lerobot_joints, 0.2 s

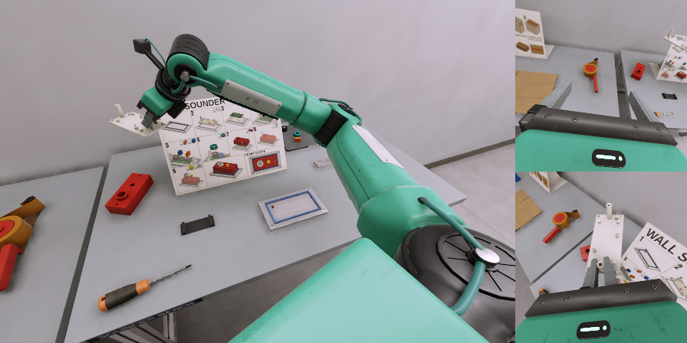R joints 81 36 -59 104 -109 75 23, 669 -81 290, 53 46 -71, 66 -75 1, 11. L joints 10 55 45 133 -98 95 7, 442 457 333, 83 -25 -50, -30 -95 -2, 110. Torso joints 605. Base. Head -34 43. Camera 124 -45 552, 61 -41 -68, -55 -83 0
{"right_j1.pos": 81.4, "right_j2.pos": 36.2, "right_j3.pos": -59.4, "right_j4.pos": 104.2, "right_j5.pos": -109.0, "right_j6.pos": 75.0, "right_j7.pos": 22.8, "right_grip.pos": 10, "left_j1.pos": 10.4, "left_j2.pos": 55.3, "left_j3.pos": 45.4, "left_j4.pos": 132.9, "left_j5.pos": -98.1, "left_j6.pos": 94.6, "left_j7.pos": 7.0, "left_grip.pos": 100, "t1.pos": 605.3, "forward.pos": 0.0, "left.pos": 0.0, "turn_left.pos": 0.0, "pan.pos": -33.6, "tilt.pos": 42.5}

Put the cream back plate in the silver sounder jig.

{"right_j1.pos": 78.3, "right_j2.pos": 44.1, "right_j3.pos": -56.0, "right_j4.pos": 110.4, "right_j5.pos": -101.4, "right_j6.pos": 73.8, "right_j7.pos": 15.6, "right_grip.pos": 0, "left_j1.pos": 10.4, "left_j2.pos": 55.3, "left_j3.pos": 45.4, "left_j4.pos": 132.9, "left_j5.pos": -98.2, "left_j6.pos": 94.6, "left_j7.pos": 7.0, "left_grip.pos": 100, "t1.pos": 605.4, "forward.pos": -0.1, "left.pos": 0.1, "turn_left.pos": 0.0, "pan.pos": -33.6, "tilt.pos": 42.5}
